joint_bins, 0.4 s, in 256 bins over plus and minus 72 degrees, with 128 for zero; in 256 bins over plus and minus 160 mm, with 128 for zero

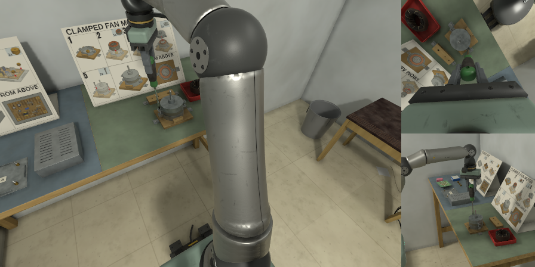R joints 20 22 25 70 -9 89 -53, 571 -27 230, 1 0 -100, -83 55 -1, 31. Torso joints 329. Base. Camera 1 112 540, 59 -33 -74, -48 -88 0

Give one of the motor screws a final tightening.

120 127 115 127 133 128 196 54 128 128 128 128
